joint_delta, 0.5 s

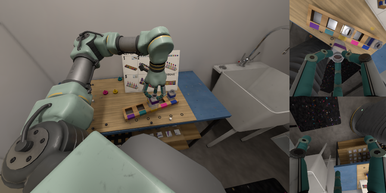R joints -7 112 22 118 -101 113 87, 335 -420 278, 0 0 -100, 0 100 0, 142, tips 0 -82 147, 71 41 147, -71 41 147. L joints 101 44 -84 122 -117 119 56, 402 182 207, 1 0 -100, 96 28 1, 27, tips 0 20 146, 19 -11 147, -20 -11 146. Torso joints 344. Base. Head 32 47. Camera 92 41 558, 57 37 -73, 54 -84 0

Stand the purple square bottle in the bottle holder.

R497501501499500499500500 L481752469627475483403485t500491496i487508493m513506494 B500500500
